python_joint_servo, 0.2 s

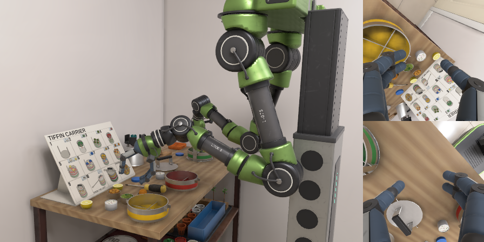R joints 10 10 111 -22 -90 -164, 513 -359 960, -15 -10 -98, -80 59 6, 65, tips 0 -42 145, 12 41 146, -12 41 147. L joints 4 -28 141 -35 -55 -131, 418 311 992, 47 14 -87, 62 65 44, 59, tips 0 39 145, 12 -38 147, -12 -38 146. Torso joints 660. Base. Camera -274 1107 1342, 52 -84 -15, -85 -53 2
right.servo_j([0.179, 0.175, 1.942, -0.389, -1.574, -2.863])
right.gripper.move(0.065)
right.move_thumb(0.000, -0.042, 0.145)
right.move_index(0.012, 0.041, 0.146)
right.move_middle(-0.012, 0.041, 0.147)
left.servo_j([0.069, -0.484, 2.468, -0.617, -0.959, -2.287])
left.gripper.move(0.059)
left.move_thumb(0.000, 0.039, 0.145)
left.move_index(0.012, -0.038, 0.147)
left.move_middle(-0.012, -0.038, 0.146)
torso.move(0.660)
base.move(0.000, 0.000, 0.000)

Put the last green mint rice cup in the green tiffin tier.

right.servo_j([0.020, 0.151, 1.990, -0.403, -1.638, -2.819])
right.gripper.move(0.066)
left.servo_j([0.070, -0.482, 2.467, -0.615, -0.960, -2.289])
